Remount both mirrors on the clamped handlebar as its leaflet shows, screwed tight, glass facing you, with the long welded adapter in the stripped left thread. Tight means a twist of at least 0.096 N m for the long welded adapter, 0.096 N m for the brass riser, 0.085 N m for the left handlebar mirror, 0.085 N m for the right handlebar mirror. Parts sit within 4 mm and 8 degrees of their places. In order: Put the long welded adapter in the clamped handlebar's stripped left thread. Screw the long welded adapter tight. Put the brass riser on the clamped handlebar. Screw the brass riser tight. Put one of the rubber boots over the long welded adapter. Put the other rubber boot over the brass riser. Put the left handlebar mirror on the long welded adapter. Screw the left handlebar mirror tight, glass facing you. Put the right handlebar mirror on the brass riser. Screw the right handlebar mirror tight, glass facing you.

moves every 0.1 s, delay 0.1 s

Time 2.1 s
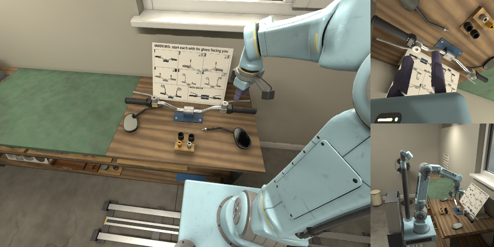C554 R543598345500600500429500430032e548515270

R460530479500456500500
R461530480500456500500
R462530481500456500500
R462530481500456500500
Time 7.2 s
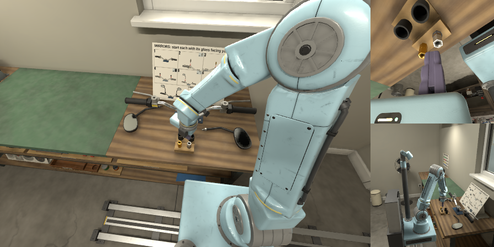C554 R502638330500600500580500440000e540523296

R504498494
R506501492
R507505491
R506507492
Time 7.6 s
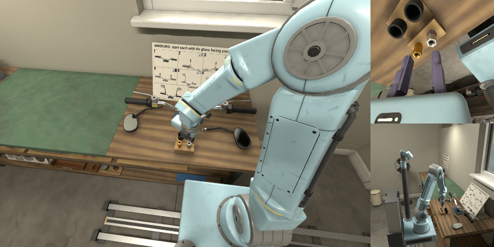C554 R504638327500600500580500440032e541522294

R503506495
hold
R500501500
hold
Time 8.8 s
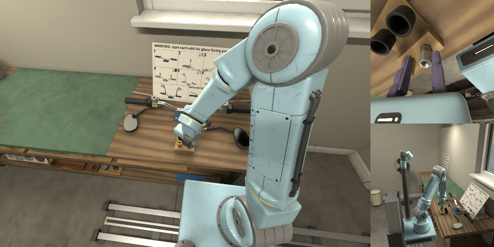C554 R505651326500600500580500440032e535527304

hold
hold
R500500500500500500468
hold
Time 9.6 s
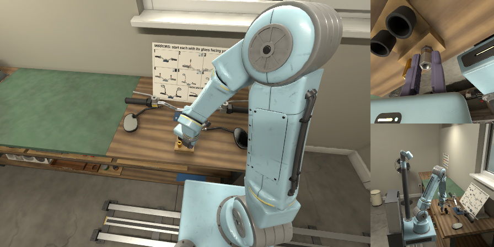C554 R504651326500600500580500440017e535527304

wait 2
R500497500
R500493500
R500489500
R500486500
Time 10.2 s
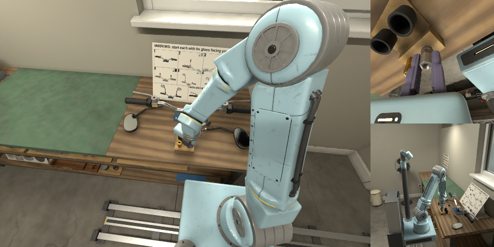C554 R504649326500600500580500440017e536527303

R500484500
R499483501
R495480505
R491478512
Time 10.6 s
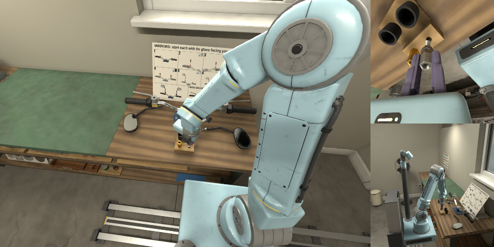C554 R504641327500600500580500440017e540523297

R483478523
R475478532
R470478538
R469478539
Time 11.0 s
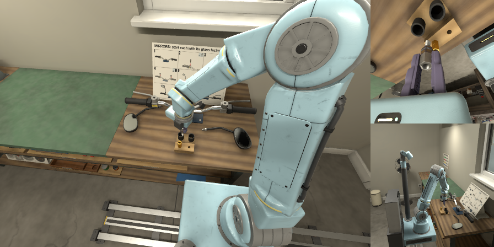C554 R494631340500600500580500440017e539525300

R469478540
R469478540
R469480541
R469482541500500500500
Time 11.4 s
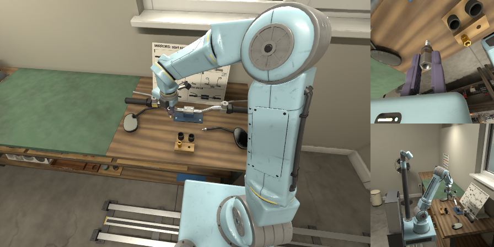C554 R482622356500600500580500440017e536529308

R468486541
R468490541
R471495538
R475498532
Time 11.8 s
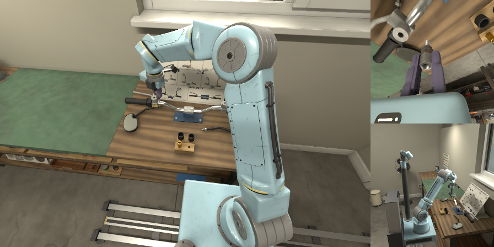C554 R469617374500600500580499440017e527539320

R482500523
R489501514
R495501506
hold
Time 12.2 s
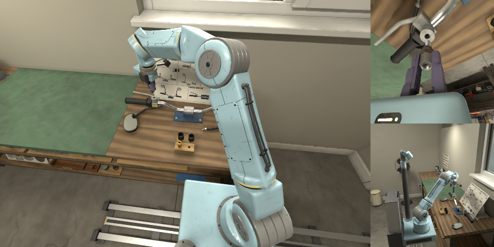C554 R462617383500600500580500440017e519548327

hold
hold
R501501500
R501503501
R501505501
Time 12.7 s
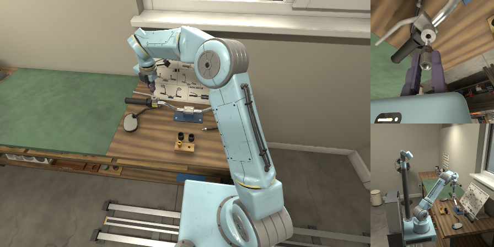C554 R462617383500600500580500440017e519549327

R501506501500501501500
R501507500
R501508500
R500508500
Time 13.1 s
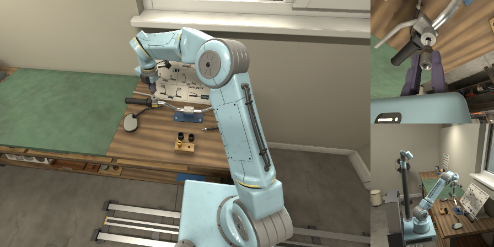C554 R462620384499600500580501439017e519550328

R500506500
hold
hold
hold
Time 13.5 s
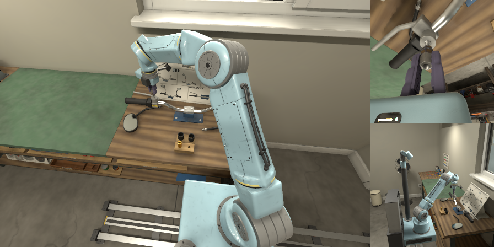C554 R462623384499600500580501440017e520550329

R500504500500500499500
R500508500
R500510500
R500508500500503499500
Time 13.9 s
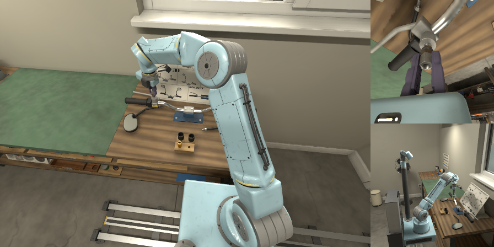C554 R462625384500600500580500440017e519551329

R499505499501521499500
R499502499501541500500
R498501499500551500500
R497501499500553500500
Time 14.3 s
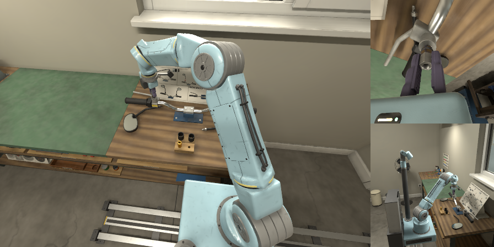C554 R461626383500600500540500408017e516550327

R497501500500554500500
R497501501500554500500
R497501502500553500500
R497501502500554500500
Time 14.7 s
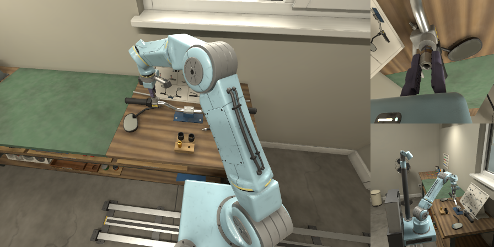C554 R460626383500600500470500405017e512550325

R498501503500554500500
R498501503500555499500
R499501504500556499500
R499501504500556500500
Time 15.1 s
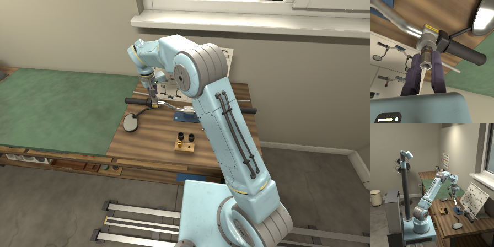C554 R459626384500600500410500457017e506550322

R500501504500556500500
R501501504500556500500
R502501504500556500500
R502501504500556500500
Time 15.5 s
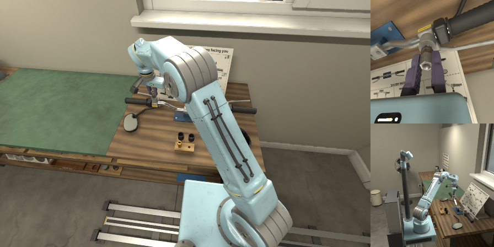C554 R459626386500600500409500540017e501551320

R503501503500556500500
R503501503500555500500
R504501502500555500500
R504501501500556500500
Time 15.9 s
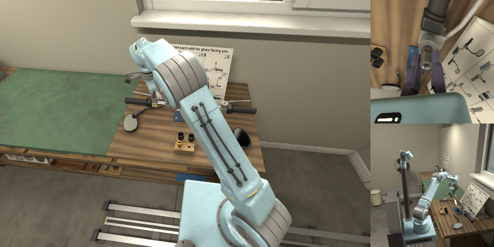C554 R460626387500600500470500595017e496552317

R504501500500556500500
R504501499500555500500
R503500499500556500500
R503500498500557500500
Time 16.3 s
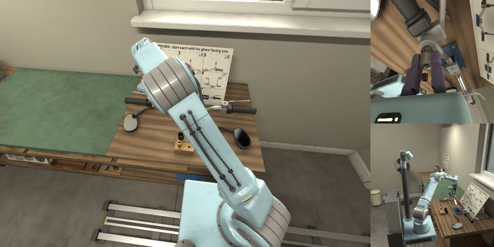C554 R462626387501600500552500585017e490553313

R502500498500543500500
R501500499500520500500
R500500500
hold
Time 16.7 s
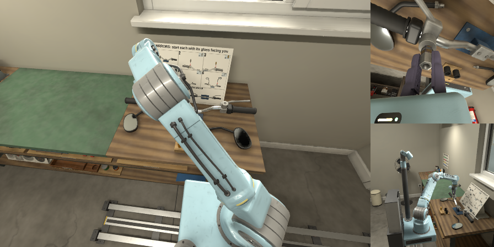C554 R463626386501600500587499549017e486555310

R500500501500500500500
R500500501500500500518
hold
hold
hold
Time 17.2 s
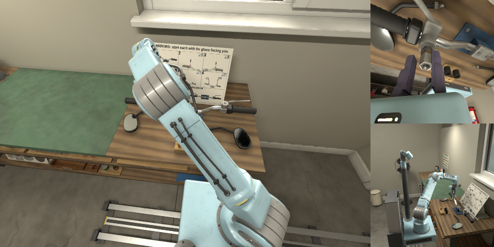C554 R463626386501600500587499549033e486555310

hold
hold
R501500502500488500500
R502500507500466500500
R501500509500450500500
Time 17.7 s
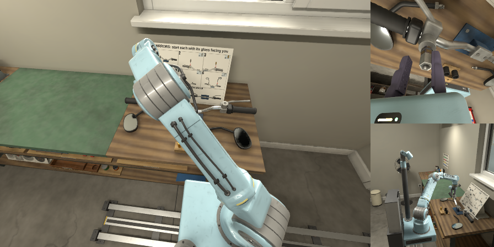C554 R463627386501600500583499556035e487555311

R496500507500445500500
R493500503500443500500
R492500501500443500500
R492500499500443500500
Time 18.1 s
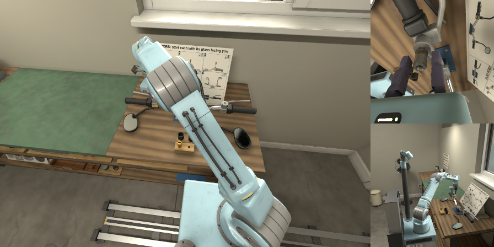C554 R462627389501600500517500599035e493554316

R491500497500443500500
R492500496500443500500
R494500494500443500500
R495500493500443499500
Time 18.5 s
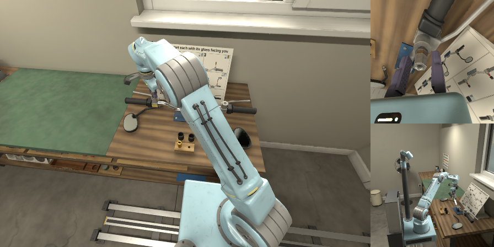C554 R458627388500600500427500569035e498553320

R497499492500443499500
R499500492500442500500
R501500491500443500500
R502500491500444500500
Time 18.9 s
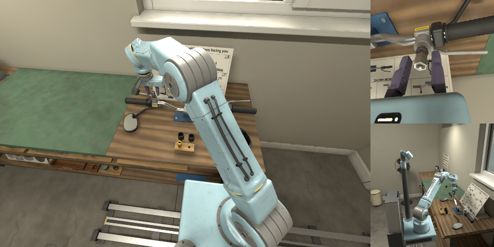C554 R457626385500600500400500499035e502552321

R504500492500444500500
R506500494500444500500
R507500495500445499500
R507500496500446499500
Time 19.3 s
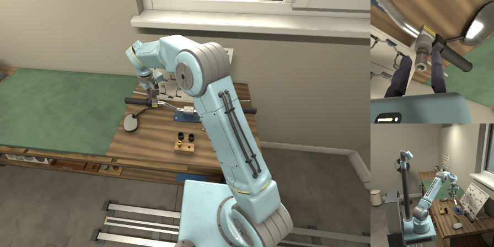C554 R458626382500600500436500423035e508549322

R508500498499445500500
R509500500499445500500
R508500502500447500500
R507500503500448500500
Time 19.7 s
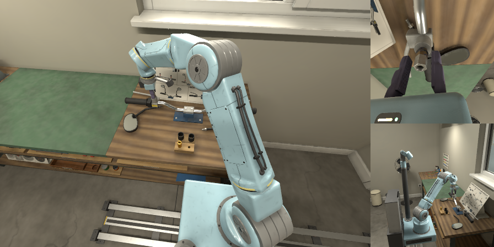C554 R462626381501600500524500403035e516548326

R504500506500449500500
R500500508499451500500
R499501507499465500500
R500501503500485500500
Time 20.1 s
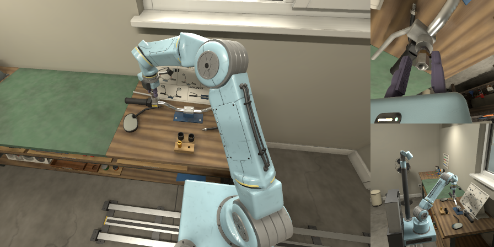C554 R463626383501600500579499439035e519551329

R500500500
hold
R500500501500501501465
hold
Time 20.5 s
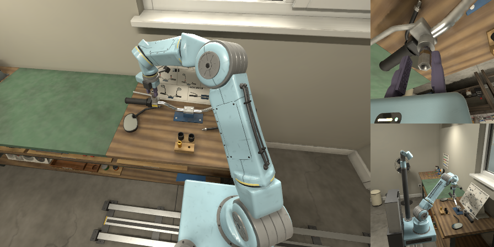C554 R463626384501600500586500450035e520551330

hold
hold
hold
hold
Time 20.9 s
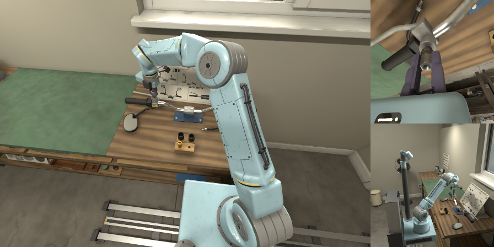C554 R463626384500600501586500449017e520551330

hold
R500500498499516499500
R499500497500537499500
R497500497500549500500
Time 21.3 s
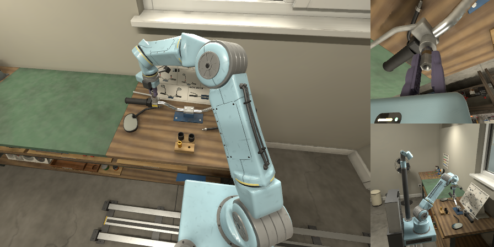C554 R462626384500600500576500435017e518551329

R497500497500552500500
R496500498500552500500
R496500499500553500500
R496500501500555500500
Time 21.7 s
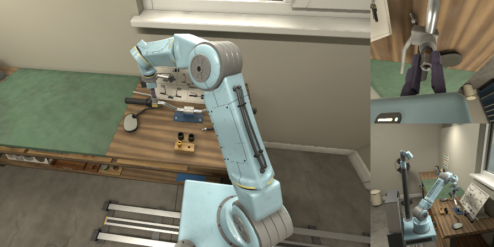C554 R461626383500600500518500402017e515550326

R496500502500554500500
R496500503500554500500
R496500504500555500500
R497500505500554500500
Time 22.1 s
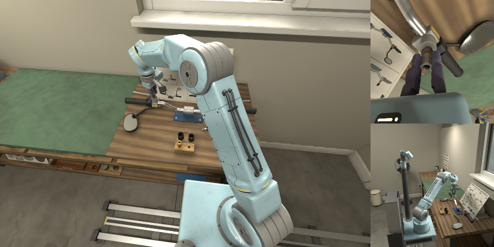C554 R459627383500600500431500428017e507550323

R498500505500554500500
R499500506500554500500
R500500506501555500500
R501500506501557500500
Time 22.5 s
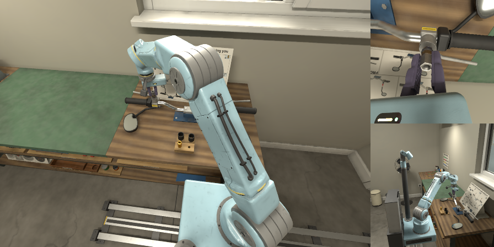C554 R459627385500600500400500502017e502551320

R503500506500557500500
R504500505500557500500
R505500505500558500500
R505500504500557499500
